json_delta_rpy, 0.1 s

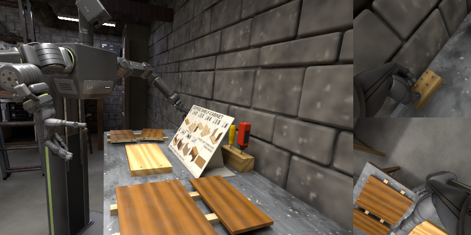R 379 -381 231, 77 48 -42, -36 -22 -91, 81, tips 13 -10 103, 18 89 104, 3 90 105, -11 90 102, -24 88 86. L 379 625 100, 4 2 -100, -90 -44 -5, 22, tips 13 -22 105, 20 -57 105, 5 -57 105, -8 -34 55, -18 -33 50. Base. Camera 803 -757 406, -34 92 -19, 93 35 5

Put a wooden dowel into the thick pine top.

{"left": {"position": {"x": 1.9, "y": 9.3, "z": -2.3}, "rotation": {"roll": 0.3, "pitch": -0.2, "yaw": 5.2}}}
